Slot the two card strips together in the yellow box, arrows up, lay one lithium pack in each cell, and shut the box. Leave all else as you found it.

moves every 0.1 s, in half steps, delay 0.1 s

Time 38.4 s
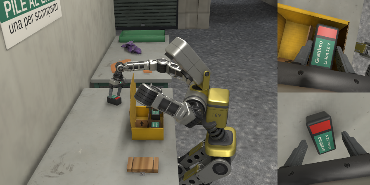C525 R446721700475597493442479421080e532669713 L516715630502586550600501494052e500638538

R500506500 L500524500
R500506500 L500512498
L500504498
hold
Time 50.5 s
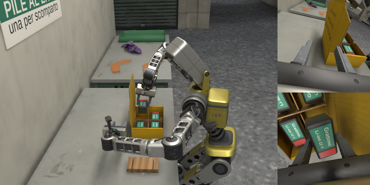C525 R496701631481597517402479507055e534635687 L467692568517514598598500483052e526678493

R496530502
R492562501500498500500
R490574503
R492568503500498500506
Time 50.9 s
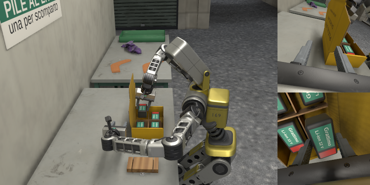C525 R495710631481597517402479506055e532638687 L467692568517514598598500483052e526678493

R494554502
R496538500500498500507
R498524500
R500514500500500500510
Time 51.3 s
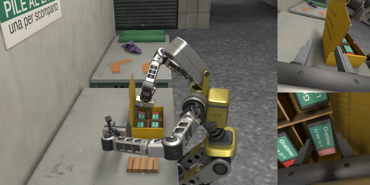C525 R494721632480597516402479505053e528644687 L467692568517514598598500483052e526678493

R502510500500502500503
hold
hold
hold
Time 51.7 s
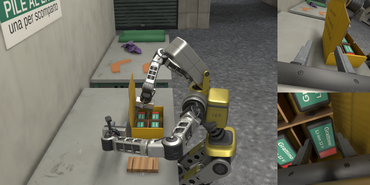C525 R494722632480597516402479506057e527644686 L467692568517514598598500483052e526678493

hold
R500462500
R502426504498498500500e525468514
R507428519486498499500e536476551
R513450537470496496496e543502593
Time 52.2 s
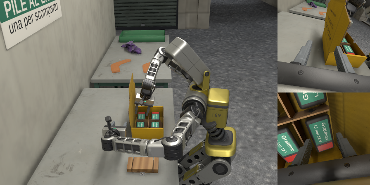C525 R494714632480597515402479505057e530641688 L467692568517514598598500483052e526678493

R522464558454494495500
R529470570442492494500
R529474574436492493500
R523476576436492491500
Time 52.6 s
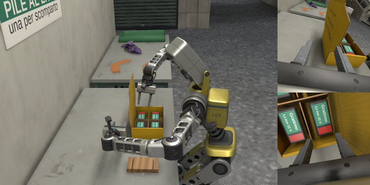C525 R499705643483597483401484507053e544647715 L467692568517514598598500483052e526678493

R513478575438492492500
R499478574438492492500
R477480571438492492500
R453482563436492491500e507552511
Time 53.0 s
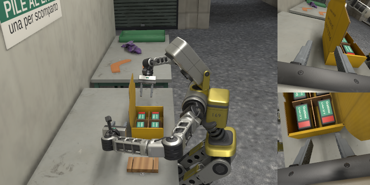C525 R502700660491578438400493506053e564668736 L467692568517514598598500483052e526678493

R431484545436490491500
R414482526438490494500
R404480501440492496500
R403478487442494496500
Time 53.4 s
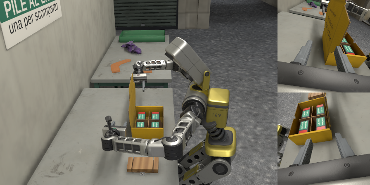C525 R488696671500541409400501501053e558679734 L467692568517514598598500483052e526678493

R437486485462496497500
R476494492
hold
hold
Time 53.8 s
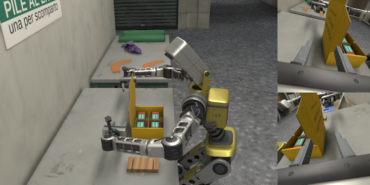C525 R474693669503513401400503497053e544687726 L467692568517514598598500483052e526678493

hold
hold
R504504470 L506504529500500498500
R512506445500500502500 L514508553
